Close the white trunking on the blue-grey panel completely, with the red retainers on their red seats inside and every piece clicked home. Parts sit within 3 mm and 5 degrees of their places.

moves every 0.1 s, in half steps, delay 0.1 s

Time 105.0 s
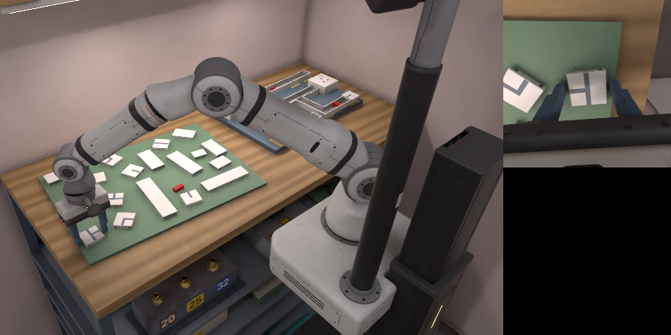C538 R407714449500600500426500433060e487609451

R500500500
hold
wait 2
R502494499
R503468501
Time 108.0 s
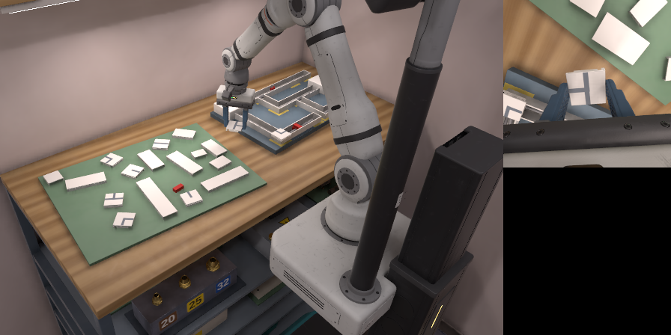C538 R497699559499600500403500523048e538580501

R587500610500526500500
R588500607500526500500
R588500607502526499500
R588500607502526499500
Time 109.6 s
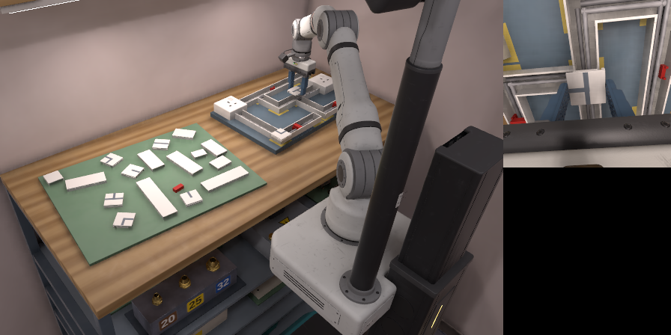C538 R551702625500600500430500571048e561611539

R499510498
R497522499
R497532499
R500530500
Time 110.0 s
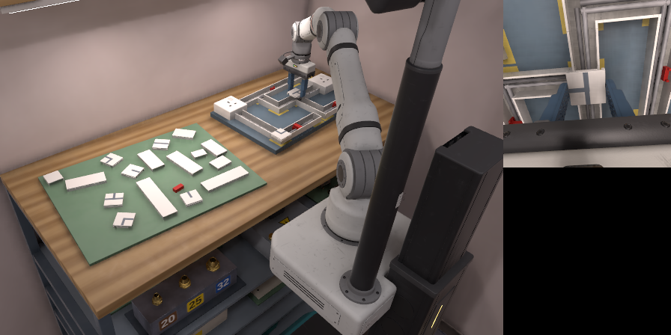C538 R551705625500600500430500571048e561611540

R502530499
R502526499
R502526499
R502524499
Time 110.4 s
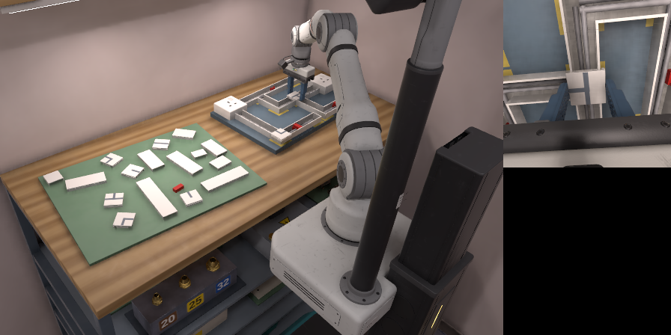C538 R550707625500600501430499571048e561613541

R500510500
R500496500
R500494500
hold
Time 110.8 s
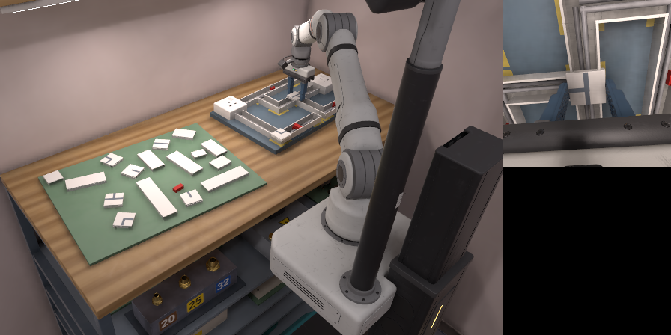C538 R550707625500600500430500571048e561613540

hold
R500494500500500500512
hold
hold
R502498499
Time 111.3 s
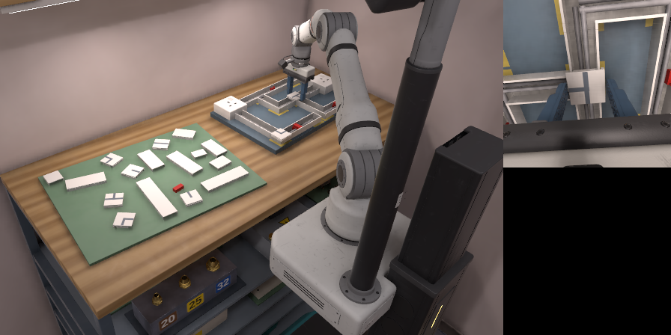C538 R550707625500600501430499571057e561612540

R498486494
R490462482
R472452456500502500500
R449466418500506500500
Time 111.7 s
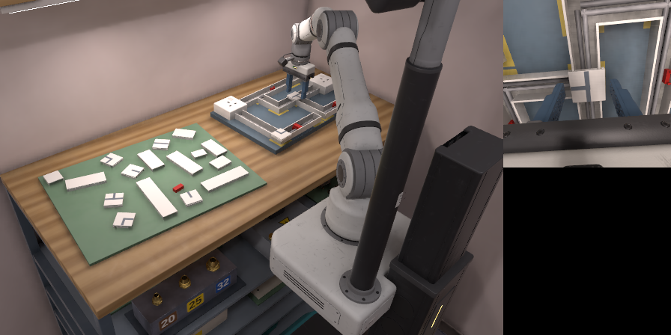C538 R550704624500600500430500571060e560610539

R433486391499508498500
R428494380499506498500
R428498380498506501500
R429498381498508501500
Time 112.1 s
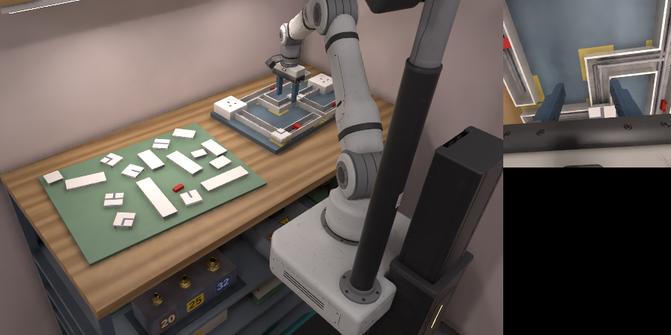C538 R538699605501600501433500574060e555594526

R429500381498508501500
R427498383500506500500
R429498381500506500500
R428498380497506499500
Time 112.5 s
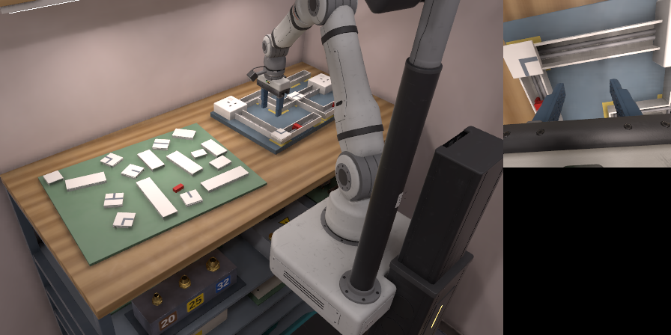C538 R523699581500600501436499577060e549584512

R428500380497508499500
R427500383498508501500
R427500383500506500500
R427498383498506501500
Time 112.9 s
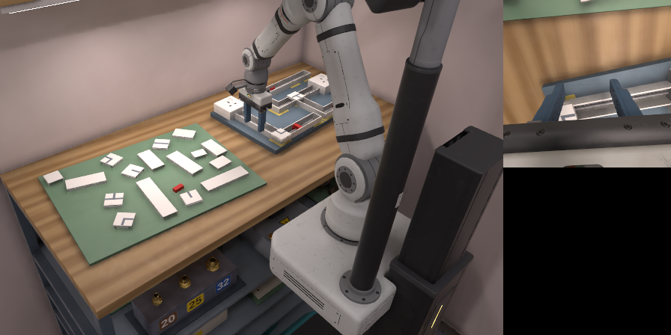C538 R508699556500600500440500580060e544577499

R427500383498506501500
R427500383498508501500
R427500383500508500500
R427498383500506500500
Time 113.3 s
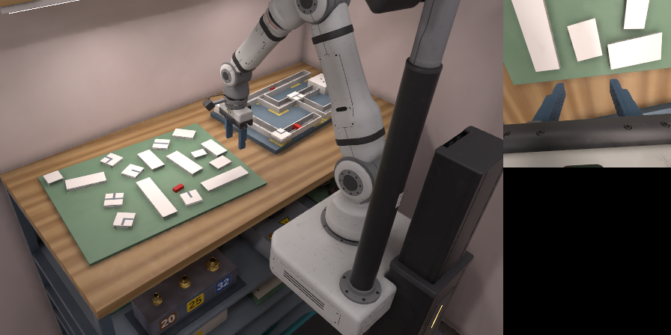C538 R493699532500600500444500583060e539573487

R427500383498506501500
R426500384498506501500
R428502387498506501500
R431506392498506501500
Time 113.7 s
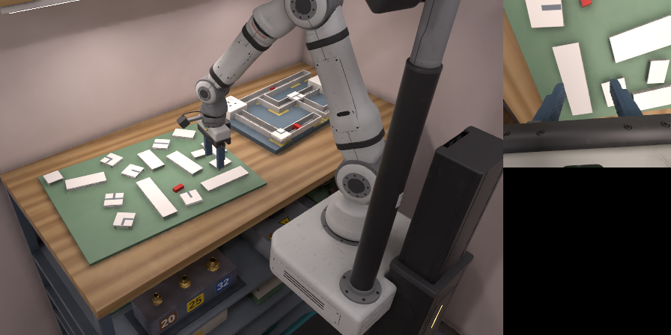C538 R479699508500600501448499586060e533572476

R442510409498506501500
R454512429
R470512455498502501500
R484506480498502501500
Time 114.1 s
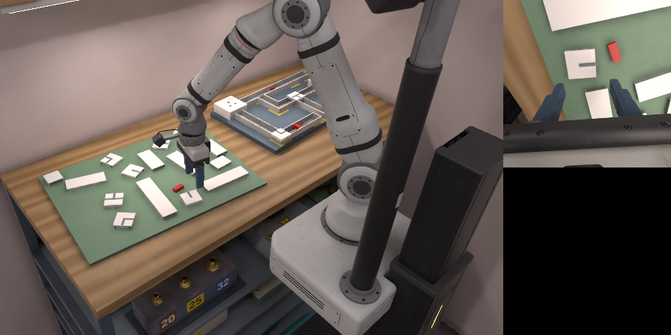C538 R467701489500600501451500587060e526574469

hold
hold
R500500500500500500500
hold
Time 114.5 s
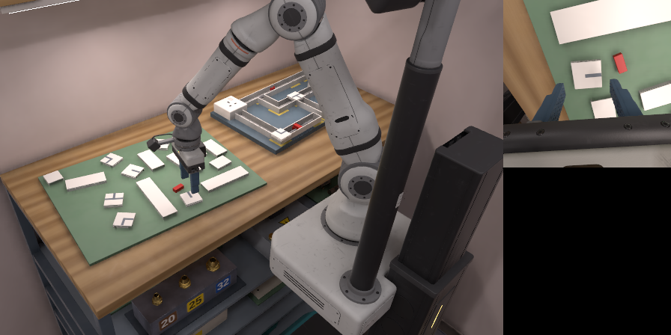C538 R465702487500600500452500588060e525575468

hold
R501522502
R501542502
R500554500
R500548500
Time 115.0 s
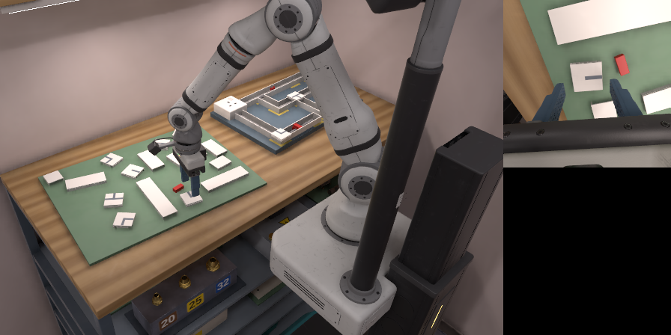C538 R465706487500600500452500588060e522576469

R502536499
R502524499
R500512500
hold
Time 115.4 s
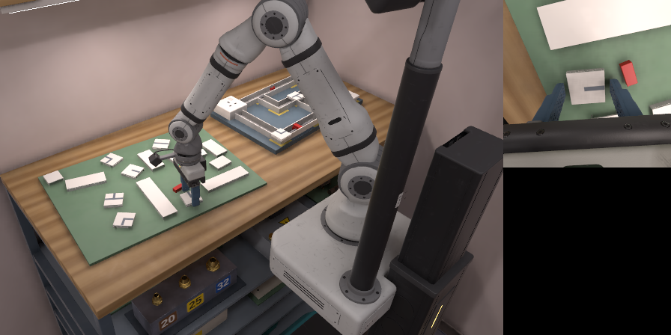C538 R465714487500600500452500588060e517580470

hold
hold
R500498500500500500478
hold
hold
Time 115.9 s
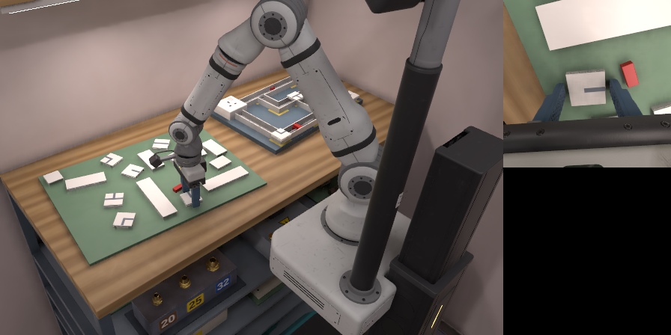C538 R465714487500600500452500588055e517580471

hold
hold
hold
R501482502500498500500
R504452502500494500500
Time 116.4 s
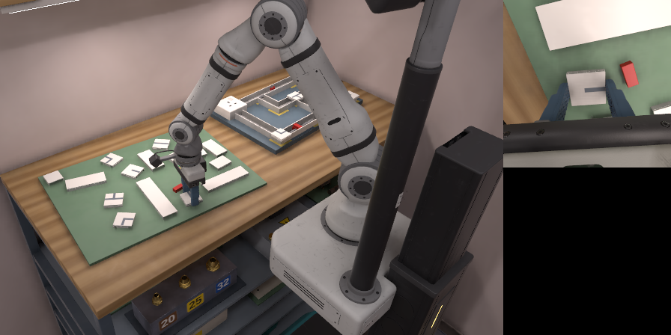C538 R465714487500600500452500588048e517580471

R521428520500484500500
R548424549500468500500
R573444579500456500500
R586470594500450500500
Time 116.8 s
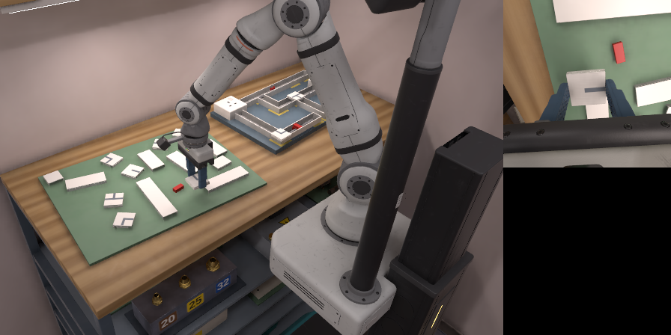C538 R471701493499600500439500579048e527574470

R594490598499450498500
R596498602501450497500
R597500603502450499500
R596502602502450499500
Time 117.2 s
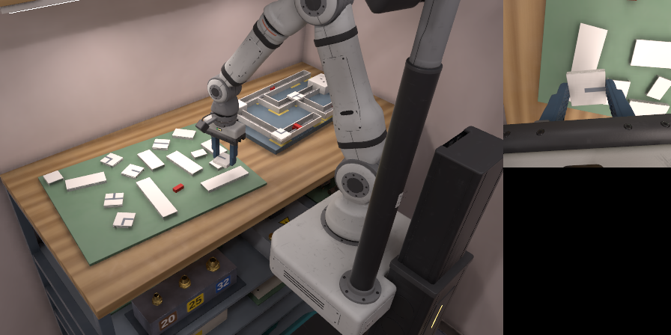C538 R490698513500600499415500553048e539570476

R596500602502450499500
R596500602502448499500
R596500602500448500500
R596502602500450500500
